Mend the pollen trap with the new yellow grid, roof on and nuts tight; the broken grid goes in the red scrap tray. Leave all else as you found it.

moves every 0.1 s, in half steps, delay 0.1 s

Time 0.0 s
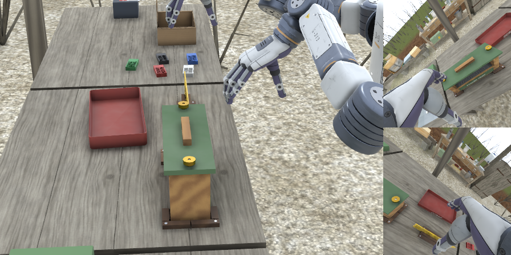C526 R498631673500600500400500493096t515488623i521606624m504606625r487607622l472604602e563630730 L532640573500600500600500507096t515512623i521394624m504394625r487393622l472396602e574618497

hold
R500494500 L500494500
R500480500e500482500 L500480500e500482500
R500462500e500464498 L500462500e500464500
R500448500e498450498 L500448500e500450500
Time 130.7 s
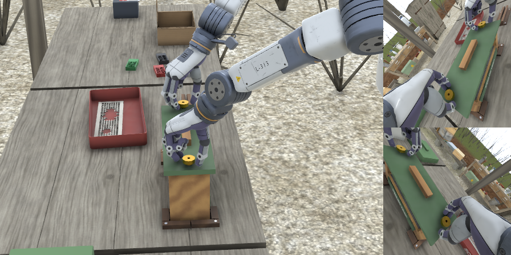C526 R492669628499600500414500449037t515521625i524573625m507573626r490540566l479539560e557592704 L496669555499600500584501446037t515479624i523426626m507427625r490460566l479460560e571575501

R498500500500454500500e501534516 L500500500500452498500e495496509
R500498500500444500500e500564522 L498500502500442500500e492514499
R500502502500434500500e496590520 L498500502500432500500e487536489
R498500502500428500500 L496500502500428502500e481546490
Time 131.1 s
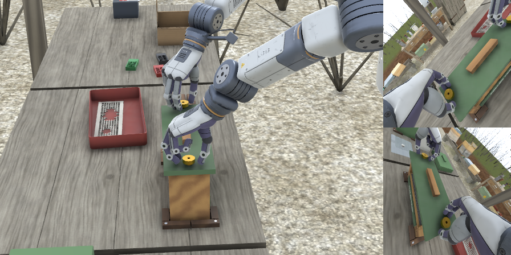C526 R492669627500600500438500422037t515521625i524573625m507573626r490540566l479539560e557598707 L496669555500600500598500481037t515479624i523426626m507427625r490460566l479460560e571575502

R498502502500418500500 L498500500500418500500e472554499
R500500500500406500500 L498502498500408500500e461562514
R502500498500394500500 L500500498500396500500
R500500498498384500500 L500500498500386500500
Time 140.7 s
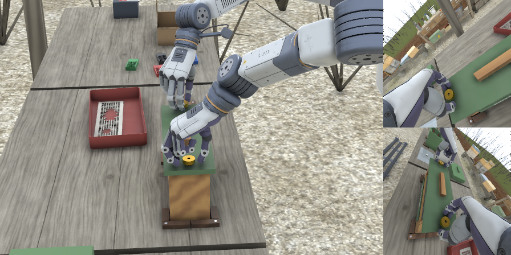C526 R492669628500600501466501406038t515520624i524573626m506573625r490540566l479539559e556609708 L496669555499600501599501513038t515480624i524427626m506427626r490460566l479461560e569581500

R500500498500388500500 L500502500500390500500
R500502500500380500500 L498502500500382500500
R500500502500374500500 L500502500500376498500e449520597
R500500500500372500500 L500500500500372498500
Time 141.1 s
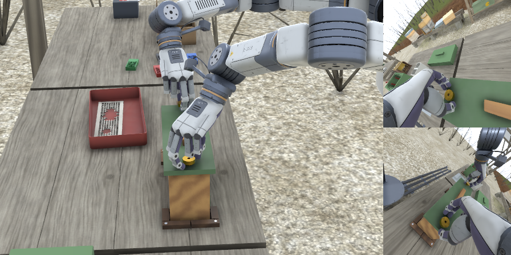C526 R492669628500600500528500404038t515520624i524573626m506573625r490540566l479539559e548616695 L495669555498600501573501568038t515480624i524427626m506427626r490460566l479461560e560587510

R500500498502372500500 L500500500500374498500
R500500498502378500500 L502500500500378498500e465544582
R500498498502398502500 L502500500500398498500
R500498500502420502500 L500500502500422498500
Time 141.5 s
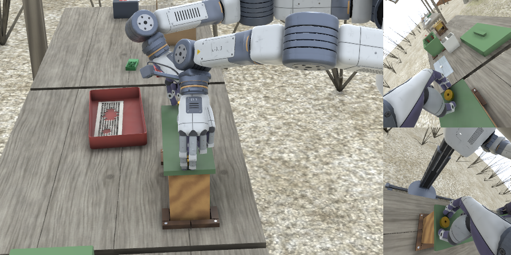C526 R492669627501600499594499465038t515520624i524573626m506573625r490540566l479539559e540617668 L495669555499600500488500599038t515480624i524427626m506427626r490460566l479461560e552594527

R500498502504434502500e499452428 L500500502500436498500e490524541
R498498502504438502500e506448433 L500500502500440500500
R496496502502438502500e507456447 L500498500498440500500
R498498502500438500500 L500500498500440500500
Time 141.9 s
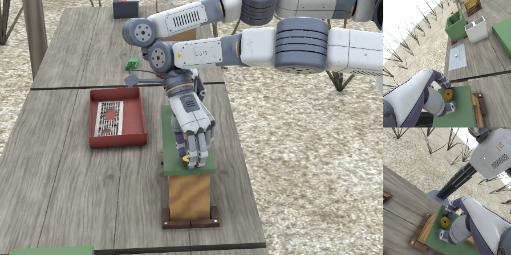C526 R492669628500600500600500508038t515520624i524573626m506573625r490540566l479539559e540611653 L496669555500600499447500585038t515480624i524427626m506427626r490460566l479461560e549599535

R500500502500456500500 L500500500500458500500
hold
hold
hold
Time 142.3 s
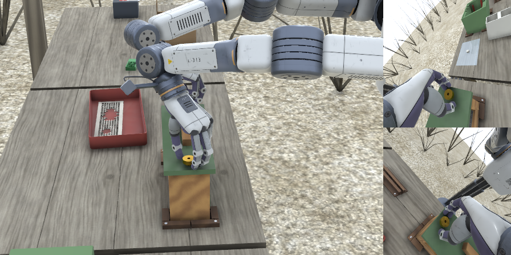C526 R492669628500600500595500533038t515520624i524573626m506573625r490540566l479539559e540607649 L496669555500600499428501570038t515480624i524427626m506427626r490460566l479461560e548604539

L500500498500500500500
hold
hold
hold
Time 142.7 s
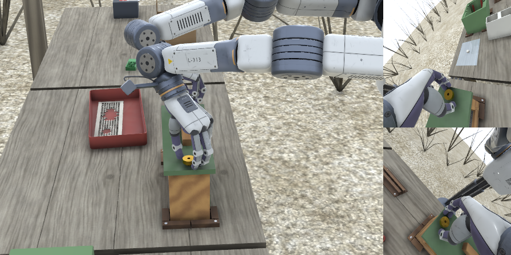C526 R492669628500600500595500532038t515520624i524573626m506573625r490540566l479539559e540607649 L496669555500600499428501570038t515480624i524427626m506427626r490460566l479461560e548604539

R500500500500504500500t500504501i500494500m500495500 L500500502500504500500t500495500i500506500m500505500
R500500500500510500500t500511501i500487500m500488500 L498500502500510500500t500488500i500513500m500513500
R500500498500522500500t500511500i500487500m500488500 L498500502500522500500t500488500
R500500500500536500500i500493500m500495500 L500500500500536500500t500491500i500507499m500506499
R500500500500556500500t500502499i500496499 L500500500500558500500t500498499
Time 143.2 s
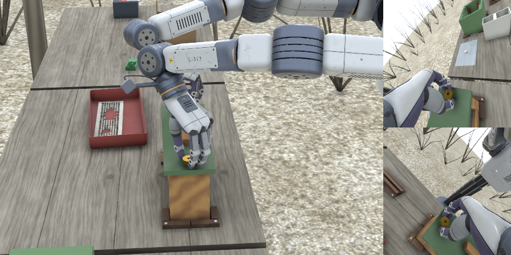C526 R492669628500600500596500528025t515526625i524565626m506566626r490540566l479539559e540608649 L495669555500600499431501573023t515473624i524435626m506435626r490460566l479461560e549603539

R498502500500576500500t501509497i499493497m500497498r500500499l500500499e497516551 L500500500500578500500t501490497i499507498m500506497r500500498l500500498e511454469
R498502500500600500500t503517495i498490496m500493497r500500497l500500497 L500500500500598500500t501482494i498510497m500510496r500500497
R498500502500616500500t504522493i498488496m500491496l501500497 L500500500500614500500t501480494i498511497l501500497
R500500502500626498500t504518495m500493497r500500497 L500500500500624498500t501486496i499507498m499507497r500500497l501499497e529448429
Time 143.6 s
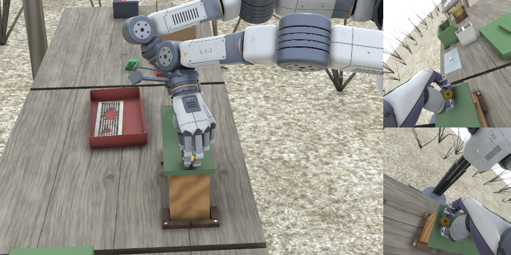C526 R492669628500600500598501480019t514529624i525563626m506562625r490540565l478540558e540610658 L495669555500600499475501597020t515472624i524438626m506436626r491460564l479461558e551595532

R502500502498626500500t505520494m500492497r500500497l501501498 L500498500500624498500t501485495m499508497r500500497
R502498502498626500500i497488496l500500498 L500498500502624498500t501482494i499508497l500500498e540462416
R502498502498626500500t506520494r500500497l500500498 L502500500502626500500t501480493i498509497m500509496r500500497l500500498
R502500500498626500500r500500497l500500498e555458611 L502500500502624500500l500500498e550506391
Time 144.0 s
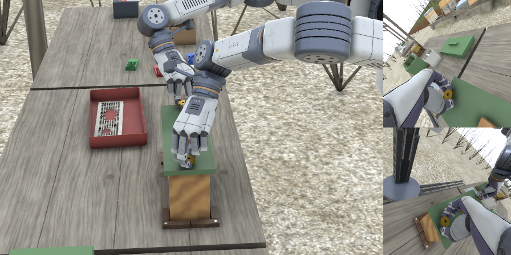C526 R491669628500600501551501414018t513529624i525563626m506562625r491540561l479540555e545607686 L495669555500600499554500584019t515472624i524439625m506437625r491460561l479460555e557587518

R502500500500626502500 L502498500502624500500r499499497l500499498
R502498500498614502500t506520494r499501498l500501498e547420552 L500498498502612500500t501481494l500499498
R504500498498600500500 L500498498502600502500
R504500498498586500500 L500498498502586500500
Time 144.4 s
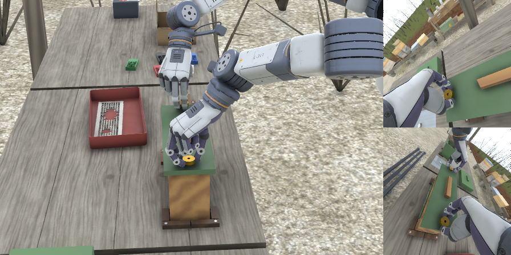C526 R491669628500600500473501404018t514529624i524563626m506561625r490540558l479540553e554597702 L496669555501600499598499519019t515471624i524438625m506437625r490459558l479459553e566589498

R504500498500570500500r500501499l500501498 L500498498502568500500t501483495i499508497m500508497r500499499l500499499
R502500498500552502500e508406439 L498498498502552500500t500487496i499506498m500507497e514504483
R502500500502542502500e506438453 L498498500500544500500r500499499l500499499
R502500500502540500500t506521493r500501499e503466472 L498498500500542500500r500498499
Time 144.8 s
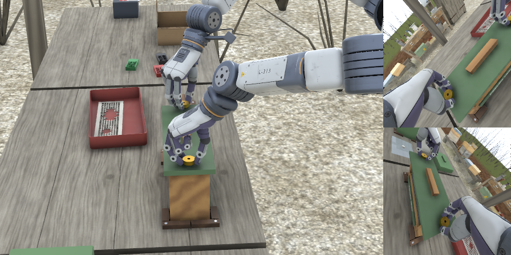C526 R492669628500600499431500427019t514529624i524563626m506561625r490541557l478542551e557579696 L496669555501600500596499472019t515472624i524438625m506437625r490459557l478458552e571591491

R502500498502542500500e500482482 L498498500500542500500t500485496m500506498
R502500498502544500500e499488484 L498498500502542500500t501482495i499507498m500507498e506538481
R502500498502554500500e495504494 L498498500500554500500t501480494i499507498m500508497e504566476
R500500496500564500500e488524505 L498498500500566500500t501479494i499507498e502588480
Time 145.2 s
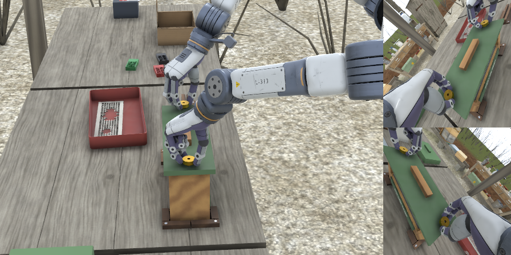C526 R492669628501600499414500449018t514529624i524563626m506561625r490542556l478542551e558574692 L496669555501600499584499446019t515473624i524439625m506437625r490457556l478458551e572594489

R500500496500572502500e483540510 L498498500500574500500
R500500498502580502500e474552498 L498498500502580500500
R500500496502588502500e466558483 L498498500502590500500
R500500496502596500500 L498498500502598500500
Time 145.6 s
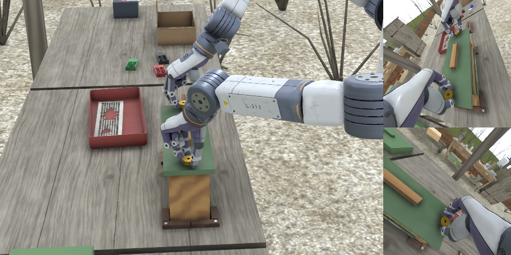C526 R492669628500600499400500492018t514529624i524563626m506561625r490542556l478542551e555581693 L496669555500600499552499415019t516472624i524439625m507438625r490457556l478458551e571608487

R500500496502608500500 L498498500502610500500
R500500496502620500500 L500498502502620498500
R500502496502624500500e464518395 L500500502500626498500e425512622
R500502498502624500500t507520494i498486496r500501500 L500500504500628498500
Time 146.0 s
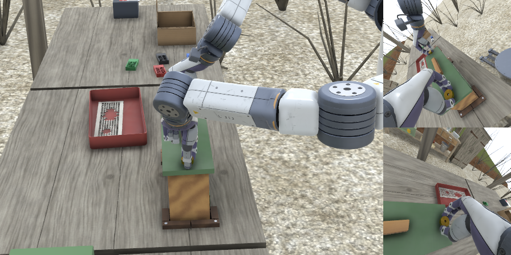C526 R492669628499600499419500559018t515529624i524564626m506562625r490542556l478542551e548587682 L495669555499600500485500401019t516471624i524438626m507437625r490457556l478458551e562616498

R500500498502626498500 L500498504498628498500
R500502498502620498500e478544416 L502500504498620498500
R500502498502592498500 L503500506498594498500e469486621
R500502500502564500500 L505500506498566498500
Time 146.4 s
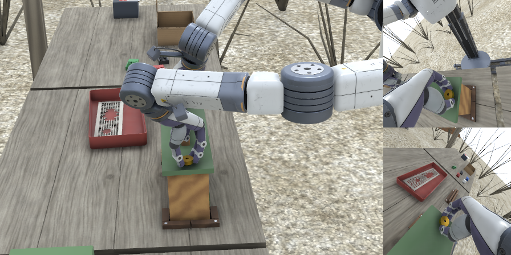C526 R492669628499600499478501598018t516530624i525564626m506561625r490543556l478542551e542593665 L495669555499600500423499436019t516472624i524438626m507437625r490457556l478458551e550616525

R500502500502546498500 L502498504498548498500
R500502500502544498500e497514470 L502500504498544498500e494468567
R498500500500542500500 L500498504498544498500e498464564
R498500500500542500500 L500498502498544500500t498481494i498509497e497470555
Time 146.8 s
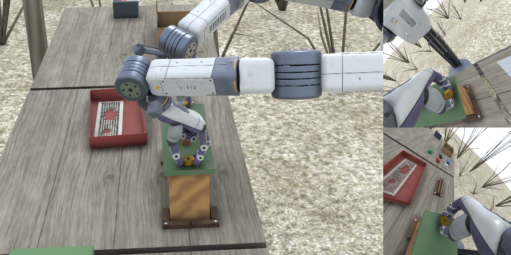C526 R492669628500600500525500597018t517530624i525564626m506561625r490543556l478542551e541598658 L496670555500600500403500477019t516471624i524438626m507437625r490457556l478458551e548613539

R498500502500540500500t504519494i497485495 L500496502498544500500
R498500502500538500500 L500498502500538498500
R496500500502536500500e498512482 L502498504500536498500e502492500
R498500500500524498500 L502498504498526500500
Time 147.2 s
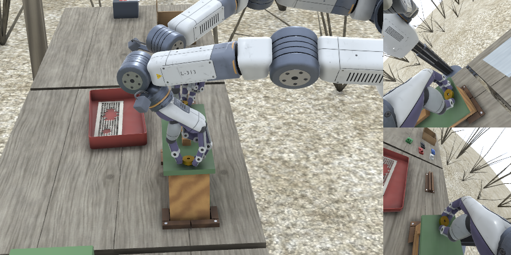C526 R492669628500600500547500588018t517529624i525564626m506561625r490543556l478542551e541601655 L496669555499600500400499502019t515471624i524438626m507436625r490457556l478458551e548609546

R498500500500512500500
R500502500500502500500 L502498504498504500500
hold
hold
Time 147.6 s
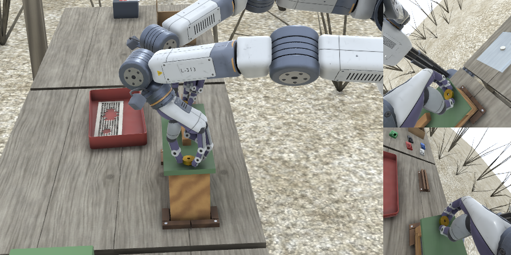C526 R492669628500600500560500580018t517529624i525564626m506561625r490543556l478542551e540602653 L496670555499600500401499516019t515471624i524438625m507436625r490457556l478458551e548607545

R498500500 L498500500500500500500
Rt503519494m499494497
hold
L500500502
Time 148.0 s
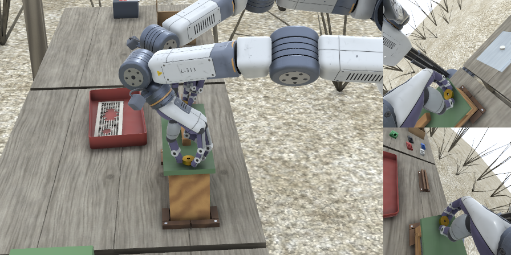C526 R492669628500600500560500580018t517529624i525564626m506561625r490543556l478542551e540602653 L495670555499600501401499516019t514471624i524438625m507436626r490457556l478458551e548608545

hold
R498500500500498500500t501510498i498492498m500497499 L500500502498498498500t500490497i499504498m499505498
R498500502500494500500t501500500i500499500m501500500 L500498504498494498500t501500500i500500501m500501500
R498500502500484500500t500498500i500502500m500502500 L500498504498484498500t500502500i500498500m500498500e499504512
R496500502500472500500t500496500i500504500m500504500 L500498504498472498500t500504500i500496500m501496500
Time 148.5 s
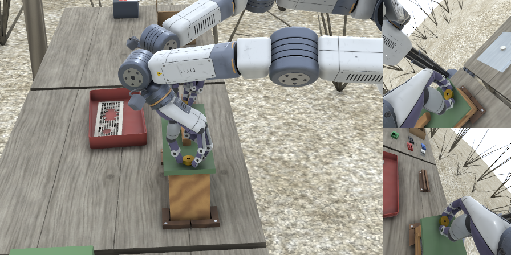C526 R492669628500600500558500581020t516529625i524565626m506561625r490543556l478542551e541602653 L495670555500600500401500515020t514471624i524437625m506435626r490457556l478458551e548609546

R496502502500454500500t500491500i500510499m500510500r500499502l500499501 L500498502500454500500t500508500i500490499m500491499r500501502l500501501
R498502500500432500500t499493500i499510499m500511500r500500504l501498505 L500500500500432500500t500507500i499490499m500491499r500503503l501502505
R500500500500410500500i499505499m501510500r500499504l500499504e510452541 L500502496500410498500t500504500m499495499r500501505l500501503
R502498498500392500500t499499500i499500500m501503501r500497504l501498504 L502502498500392498500i500498500m499500500r500501503l501502506e513492382
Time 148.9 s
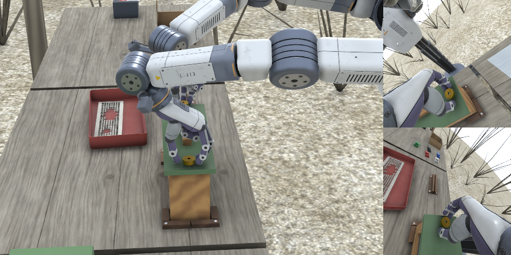C526 R491670628500600500533500594036t516521625i524573626m506571625r490542558l478541552e541599656 L495669555500600500401500487036t515478624i524428625m507427625r490458557l478459552e548609543

R502498500500380500500i500498500r500497504l500499504e513464577 L502500498502380498500i500501500r500499505e533492340
R502500500500376500500m500498500r500498504l501499504 L502496500502376502500t501500500r500501505e549502319
R500498498500376500500i500499500r500500502 L500496500502374502500r500501505l500500502e562506331
R500500500500374500500r500500502 L498494502500374502500
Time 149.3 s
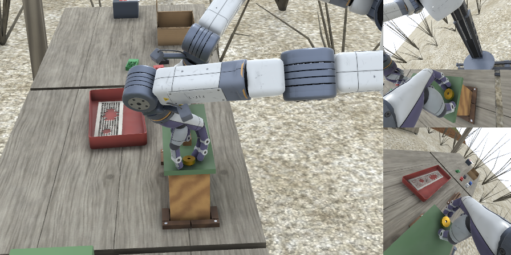C526 R491669628500600500459500591039t515520625i524574626m507574626r490539563l479539558e544591669 L496670555501600500436501423038t514479624i524427625m506427625r490459563l479461558e552608518

R502500502500376500500l500500501 L500494500502376502500
R502500504500378500500r500500502e538496603 L502496500502376502500e571456405
R500500502500386500500r500501501 L502500502502384502500
R500500500500400500500 L502500502502398500500e543424468
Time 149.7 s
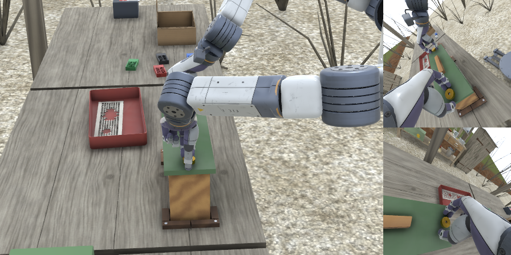C526 R492669628500600500405500532038t515520625i524573626m506573625r490539565l479539559e550588689 L495669555500600500514500401037t515479624i523427625m506427625r490460566l478461559e566605494

R498502502500410500500 L500502502502410500500
R498502502498422500500e524506544 L500502500500422500500
R498502502498438500500 L500502502500438500500e501396552
R498498502498452500500 L500498500500450500500e498406562
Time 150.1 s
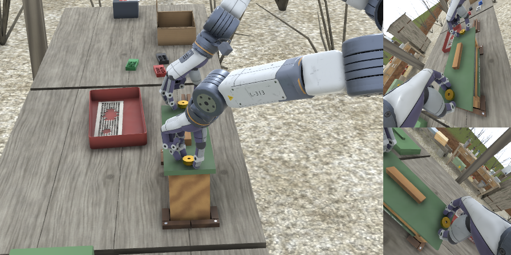C526 R492670628500600501405500470038t515520625i524573626m506573625r490540566l479539559e556590701 L495669555500600501569501428037t515479624i523427625m506427625r490460566l478461559e571589492

R498500502500458500500 L500498498500456500500e497430555
R498500502500458500500 L500500498500456500500e497460534
R500500500500458500500e501526516 L500502500500458500500e498480520
R498500498500452500500e500552522 L500502500500450500500e495498509
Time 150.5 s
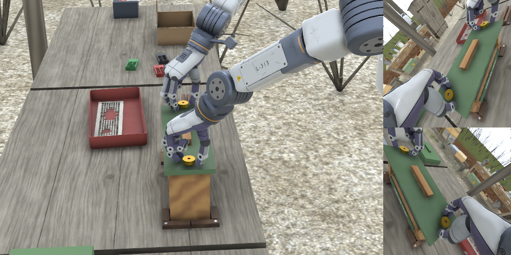C526 R492669628500600500418500442038t515520625i524573626m506573625r490540566l479539559e557590704 L496669555499600501588501452037t515479624i523427625m506427625r490460566l478461559e571575501

R500502500500442500500e498574524 L500500500500440500500e493520493
R498502502500434500500 L498498502500432500500e488538483
R500502502500426500500 L496498500500426500500e479550490
R500500498500416500500 L498500500500418500500e470556503
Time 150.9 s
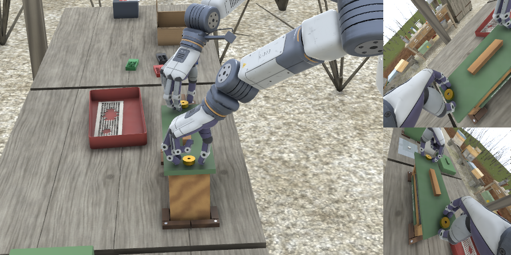C526 R492669628500600500444500417038t515520625i524573626m506573625r490540566l479539559e557601708 L496669555499600500599501487037t515479624i523427625m506427625r490460566l478461559e570578501

R500500498500406500500 L498500498500408500500e461562516
R500500500500396500500 L500502500500396500500
R498500500500384500500 L500502500500384500500
R500502500500376500500 L500502502498378498500
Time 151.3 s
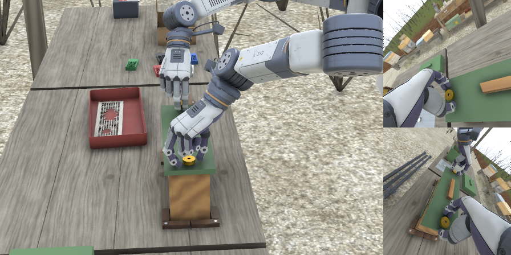C526 R492669628500600500500500400038t515520625i524573626m506573625r490540566l479539559e552611702 L495669555499600501589501545037t515479624i523427625m506427625r490460566l478461559e563588503

R500502500500374500500e447512364 L500500500498374498500e451522599
R500502498502374500500 L500500500500374498500
R500498498502374502500 L500500500500374500500
R502498498502384502500 L502500500500386498500e473536577
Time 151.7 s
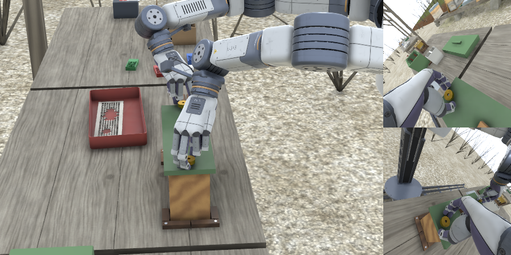C526 R491670628500600499572499431038t515520625i524573626m506573625r490540566l479539559e542615678 L495669555499600499528501596037t515479624i523427625m506427625r490460566l478461559e554593521

R500498500502408500500e490486390 L502500500500412498500
R500498502504428500500 L500498502500432500500
R498496502504438502500 L500500502498440500500
R500500500502440502500e505462441 L500500500498440500500
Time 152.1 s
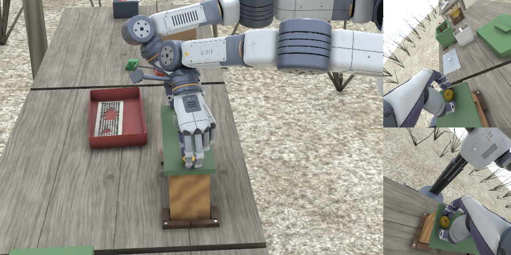C526 R492670628501600498599499483038t515520625i524573626m506573625r490540566l479539559e540614657 L496669555500600500470500596037t515479624i523427625m506427625r490460566l478461559e550599532

R498498500502438502500 L500502500500438500500
R498500502502446500500 L500500500500446500500
R500500502500466500500 L500500500500468500500
hold
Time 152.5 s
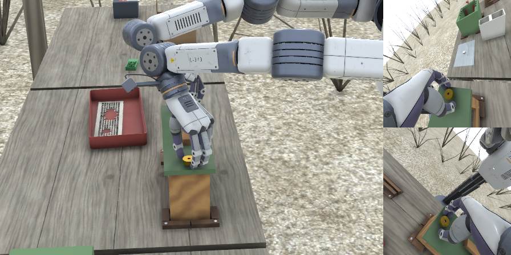C526 R492669628500600500596500528038t515520625i524573626m506573625r490540566l479539559e540608648 L496669555500600499432501573037t515479624i523427625m506427625r490460566l478461559e548605538

hold
hold
R498500500502504500500t500504500i500495500m500497501 L500500498500504500500t500497500i500503500m500503500
R498500500502510500500t500513500i500487500m500488501 L500500498500510500500t500489500i500511500m500512500e500490498
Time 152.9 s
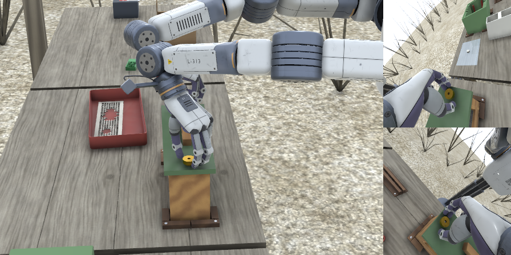C526 R492669628500600499594500533038t515520625i524573626m506573625r490540566l479539559e540608648 L496669555500600499428501570037t515479624i523427625m506427625r490460566l478461559e548606538

R500500500500522500500m500488500 L500500498500522500500t500489500e501482494
R500500500500536500500t500503499i500497499m500498499 L500500498502536500500t500490500i500510500m500507500
R500502500500558500500t500506498i499496498m500499498r500500499l500500499 L500500498502558500500t500497499i500499500m500501499r500500499
R498502500500578500500t502514495i498494497m500496497r500500497l501500497 L498502498500578498500t500489496i499501498m500504497r500500497l501500498
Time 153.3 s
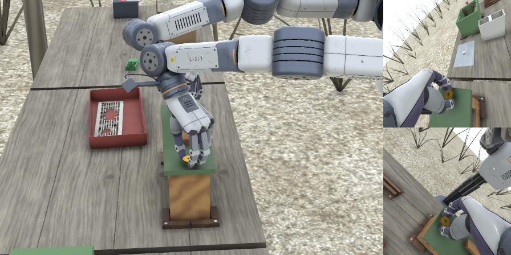C526 R492669628500600500598500520022t515528625i524565626m506565626r490540566l479539559e540609649 L496669555500600499438501579021t516472625i524436625m506436626r490460566l478461559e549603537

R498500500500598500500t502510497i499496498m500497498e496502591 L500502498500596498500t500488496i499502498e516454454
R500500502500608500500t503510497i499494498m500497498r500500497 L502500500500608500500t500487496i499504499m500505498r500500497l501499497
R502498502500614500500t503511497i499492498m500496498r500500497l501500497 L502498498500614500500t500486495i500504499m500506497r500500497
R502498500500616500500t503513496m500495498 L502498498500616500500t499484495i500505499m500507497r500500497l501500498e531458427
